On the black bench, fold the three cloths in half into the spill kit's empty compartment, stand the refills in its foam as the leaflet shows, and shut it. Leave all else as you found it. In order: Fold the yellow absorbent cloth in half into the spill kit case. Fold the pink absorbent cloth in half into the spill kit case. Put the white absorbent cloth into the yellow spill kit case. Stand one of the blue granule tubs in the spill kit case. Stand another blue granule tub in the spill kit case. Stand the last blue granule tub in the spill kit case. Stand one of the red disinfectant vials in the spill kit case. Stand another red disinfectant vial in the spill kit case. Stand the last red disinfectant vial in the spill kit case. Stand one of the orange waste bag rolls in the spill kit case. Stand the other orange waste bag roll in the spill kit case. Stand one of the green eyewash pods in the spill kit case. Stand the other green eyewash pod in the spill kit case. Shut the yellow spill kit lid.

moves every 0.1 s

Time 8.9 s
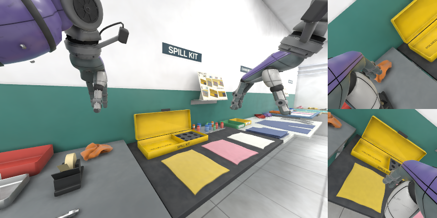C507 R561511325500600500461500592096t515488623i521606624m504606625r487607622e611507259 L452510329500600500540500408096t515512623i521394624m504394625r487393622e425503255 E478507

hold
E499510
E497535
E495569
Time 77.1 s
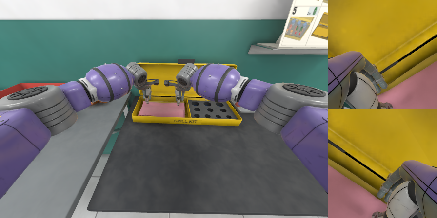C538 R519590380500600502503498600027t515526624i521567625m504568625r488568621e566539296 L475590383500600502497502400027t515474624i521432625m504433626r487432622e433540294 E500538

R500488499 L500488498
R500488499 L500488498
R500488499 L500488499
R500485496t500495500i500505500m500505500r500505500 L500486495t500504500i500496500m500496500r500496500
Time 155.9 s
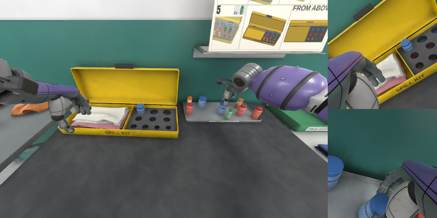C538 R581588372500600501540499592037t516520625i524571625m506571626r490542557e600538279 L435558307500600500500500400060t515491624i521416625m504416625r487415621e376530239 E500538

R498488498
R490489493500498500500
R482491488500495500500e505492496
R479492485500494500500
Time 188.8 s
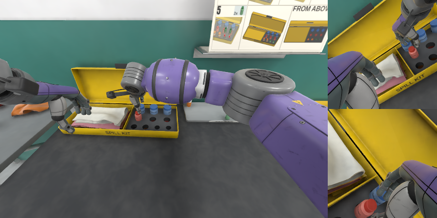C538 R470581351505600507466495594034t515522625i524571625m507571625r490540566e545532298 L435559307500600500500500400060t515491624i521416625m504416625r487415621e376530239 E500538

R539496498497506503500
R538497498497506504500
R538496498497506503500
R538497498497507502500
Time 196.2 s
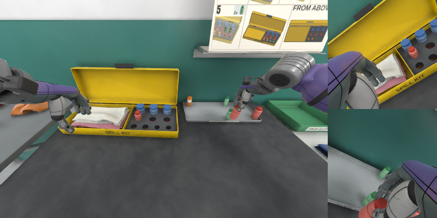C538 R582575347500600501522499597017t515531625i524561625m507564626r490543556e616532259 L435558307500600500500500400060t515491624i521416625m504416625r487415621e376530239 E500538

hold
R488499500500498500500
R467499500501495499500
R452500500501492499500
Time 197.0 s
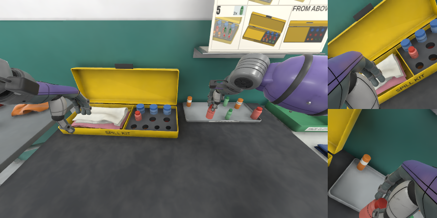C538 R550576348502600503505496600017t516531625i524561625m506564625r490543556e607532271 L435559307500600500500500400060t515491624i521416625m504416625r487415621e376531239 E500538

R447500500501491499500
R447500500501492499500
R446499500501492499500
R446499500501492499500
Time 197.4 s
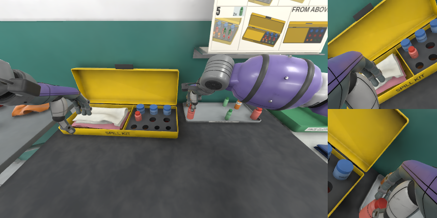C538 R527576347504600505492495600017t516531625i524561625m506564625r490543556e595531282 L435559307500600500500500400060t515491624i521416625m504416625r487415621e376530239 E500538

R448499500502491499500
R448499500502491499500
R446500499501492499500
R450501501501493499500
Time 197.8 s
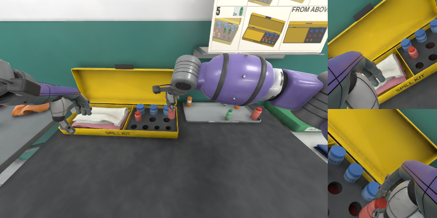C538 R504576347505600507480494598017t516531625i524561625m506564625r490543556e580531292 L435559307500600500500500400060t515491624i521416625m504416625r487415621e376530239 E500538

R457503504501493500500
R462505506500494500500
R463506507500494500500
R469507506500495501500
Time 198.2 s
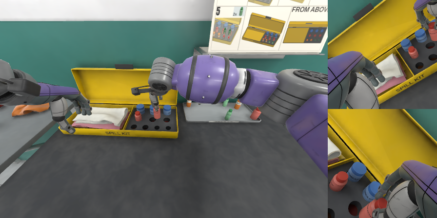C538 R488578350505600508471494596017t516531625i524561625m506564625r490543556e565532296 L435559307500600500500500400060t515491624i521416625m504416625r487415621e376530239 E500538

R482508504
R492510503
R495510503t500510498m500493497
R496508502
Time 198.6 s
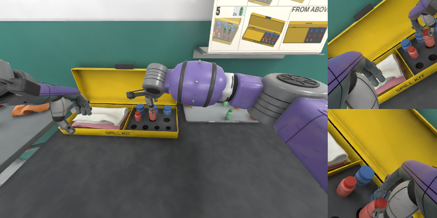C538 R483582351504600508470494595017t515531625i524561625m506564625r490543556e560534297 L435559307500600500500500400060t515491624i521416625m504416625r487415621e376530239 E500538

R498504501
hold
hold
R501501500
R501502500499500500500
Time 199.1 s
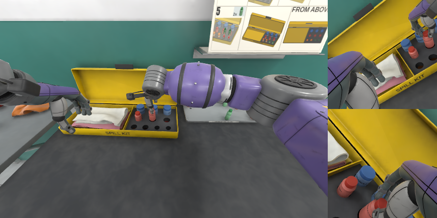C538 R483583351504600508470494595017t515531625i524561625m506564625r490543556e560535298 L435559307500600500500500400060t515491624i521416625m504416625r487415621e376530239 E500538

R501503500
R500503500
R500503500
R500503500
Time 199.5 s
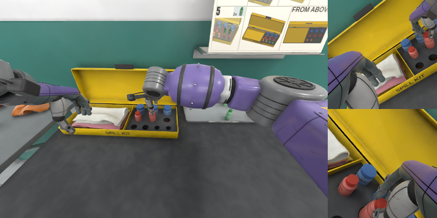C538 R483584351504600507470494595017t515531625i524561625m506564625r490543556e560536298 L435559307500600500500500400060t515491624i521416625m504416625r487415621e376530239 E500538

R500505500
R500507500
R500507500
R500507500
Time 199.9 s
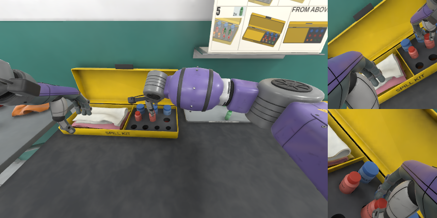C538 R483587351504600507470494595017t515531625i524561625m506564625r490543556e560537297 L435559307500600500500500400060t515491624i521416625m504416625r487415621e376530239 E500538

R500507500
R500506500
R500503500
R500501500
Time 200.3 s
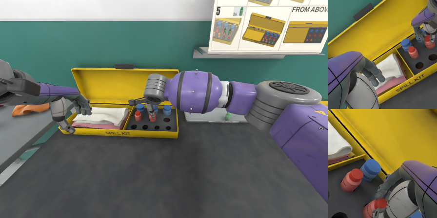C538 R483589351504600507470494595017t515531625i524561625m506564625r490543556e560538297 L435559307500600500500500400060t515491624i521416625m504416625r487415621e376530239 E500538

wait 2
Rt500505499i500498500m500496499
Rt501500500i500499500m500499500
Rt500499500i500501500m500501500
Rt500499500i500502500m500502500
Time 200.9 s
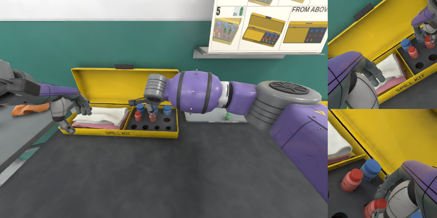C538 R483589351504600507470494595019t516529625i524562626m506564625r490543556e560538297 L435559307500600500500500400060t515491624i521416625m504416625r487415621e376530239 E500538

Rt500498500i500503500m500503500
Rt500497500i500503500m500503500
Rt500494500i500505500m500505500r500498504
Rt500496499i500505500m500505500r500499505
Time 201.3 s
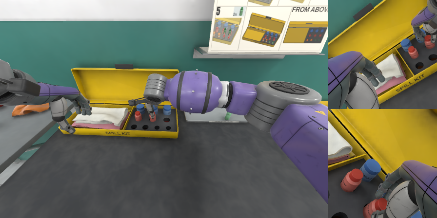C538 R483589351504600507470494595027t516526625i524566626m506569625r490543557e560538297 L435559307500600500500500400060t515491624i521416625m504416625r487415621e376530239 E500538

Rm500502500r500499505
Rt500500499m500499500r500499505
Rr500499504
R500501499r500499503
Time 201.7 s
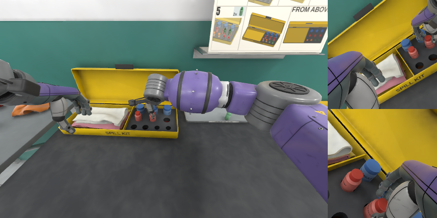C538 R483589351504600507470494595031t516524624i524569626m506570625r490541564e560538297 L435559307500600500500500400060t515491624i521416625m504416625r487415621e376530239 E500538

R500497499r500499502
R500490500
R500485500
R500483500
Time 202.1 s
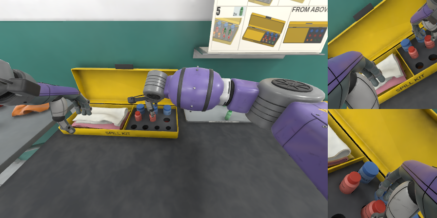C538 R483586351504600507470494595031t516524624i524569626m506570625r490540566e560536297 L435559307500600500500500400060t515491624i521416625m504416625r487415621e376530239 E500538

R500487500
hold
hold
R500500500
hold
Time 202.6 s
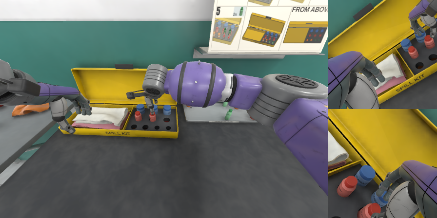C538 R483582351504600507470494595031t516524624i524569626m506570625r490540566e560535298 L435559307500600500500500400060t515491624i521416625m504416625r487415621e376530239 E500538

R508499500499501500500t499496500i500504500m500504500e506503500 Le500506502
R523498500498504501500
R534497500498506502500
R537495500498506502500t500499500
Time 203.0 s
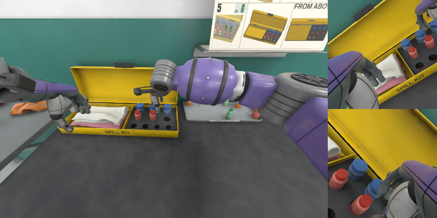C538 R492579350503600505475496597038t515520624i524573626m506573625r490540566e567534296 L435557307500600500500500400060t515491624i521416625m504416625r487415621e376530239 E500538

R537497499497506502500
R536497499497506502500
R539498500498507502500
R547499501499508501500
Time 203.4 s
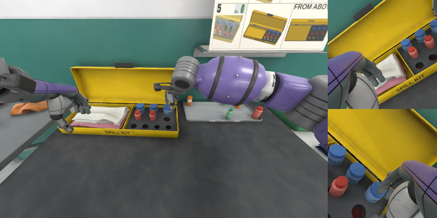C538 R508578350500600502485498599038t515520624i524573626m506574625r490540566e580534291 L435558307500600500500500400060t515491624i521416625m504416625r487415621e376530239 E500538

R551500501499508500500
R552500501500508499500
R551501501500508499500
R551501501500508500500
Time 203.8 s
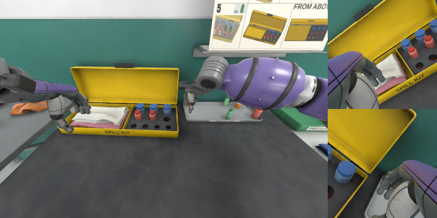C538 R527578351500600502495498600038t515520624i524573626m506574625r490540566e594534283 L435557307500600500500500400060t515491624i521416625m504416625r487415621e376530239 E500538

R552500501499508500500
R553500502499508500500
R551500502500508500500
R552500501500508500500
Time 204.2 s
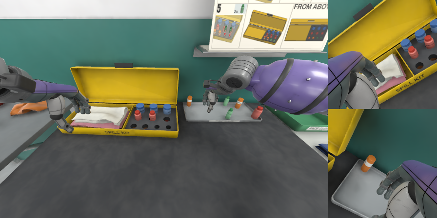C538 R552578352500600501509499600038t515520624i524573626m506574625r490540566e605535274 L435558307500600500500500400060t515491624i521416625m504416625r487415621e376530239 E500538

R553499501500508499500
R553500502500509499500
R552500502500509500500e514497481
R552500501500508500500e513497481
